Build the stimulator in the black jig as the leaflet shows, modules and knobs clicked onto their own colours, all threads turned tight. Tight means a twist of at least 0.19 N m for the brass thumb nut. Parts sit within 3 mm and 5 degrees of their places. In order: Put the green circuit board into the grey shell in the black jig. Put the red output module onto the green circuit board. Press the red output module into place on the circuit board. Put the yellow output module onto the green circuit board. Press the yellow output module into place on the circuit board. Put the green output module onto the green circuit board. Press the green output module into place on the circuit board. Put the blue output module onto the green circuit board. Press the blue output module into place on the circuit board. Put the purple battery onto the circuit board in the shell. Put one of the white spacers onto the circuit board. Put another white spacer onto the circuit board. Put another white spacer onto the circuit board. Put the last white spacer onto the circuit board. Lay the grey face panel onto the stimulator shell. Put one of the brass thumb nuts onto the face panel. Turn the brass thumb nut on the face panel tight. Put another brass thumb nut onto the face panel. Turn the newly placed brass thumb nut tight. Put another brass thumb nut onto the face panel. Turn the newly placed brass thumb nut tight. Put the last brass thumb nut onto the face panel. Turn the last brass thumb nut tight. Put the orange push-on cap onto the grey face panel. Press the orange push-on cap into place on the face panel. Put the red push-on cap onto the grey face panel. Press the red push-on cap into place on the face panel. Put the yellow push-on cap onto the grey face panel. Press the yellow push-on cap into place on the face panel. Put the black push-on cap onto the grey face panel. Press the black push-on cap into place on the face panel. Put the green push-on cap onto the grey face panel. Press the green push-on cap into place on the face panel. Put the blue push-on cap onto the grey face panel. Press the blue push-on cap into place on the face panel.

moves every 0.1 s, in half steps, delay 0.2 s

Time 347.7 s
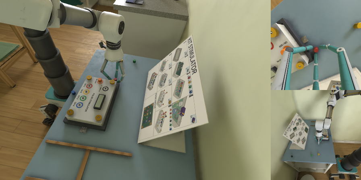C552 R484635374499600500594501533029t500480700i518510700m482511700e433517313

hold
Rt500505500i495498500
Rt500505500i495497500m505497500
Rt500504499i494497498m506497498
Rt500509497i489493496m512493496
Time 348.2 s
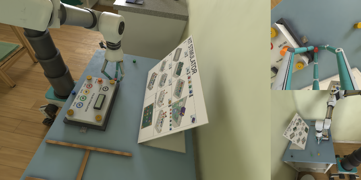C552 R484635374499600500594501533017t500486700i513508700m487508700e433517313

Rt500513494i483490492m517490492
Rt500513495
Ri483490493
Rt500511496i483491493
hold
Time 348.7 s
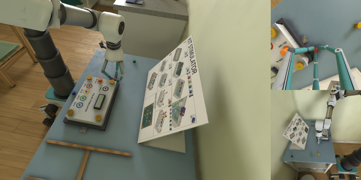C552 R484635374499600500594501533012t500488698i511506699m489507699e433517313

hold
R496472502
R492442497500502500500e491466482
R474406484500504500500e470444460
R450390465500506500500e443436440
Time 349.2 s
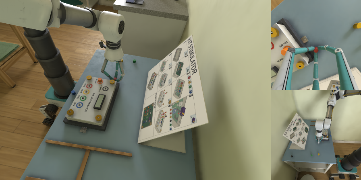C552 R484631374499600500594501533012t500488698i511507699m489506699e433515312

R415406441500508500500e405446419
R389436423500510500500e380464414
R382470418e373480422
R392492424500508500500
R417506442
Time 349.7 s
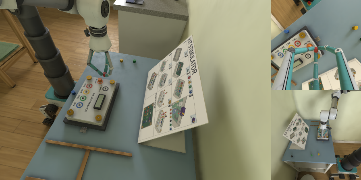C552 R468615362500600500596500528012t500488698i511507699m489506699e415506297

R442516463498504501500
R467512481
R486508494
hold
Rt500511497m517491493
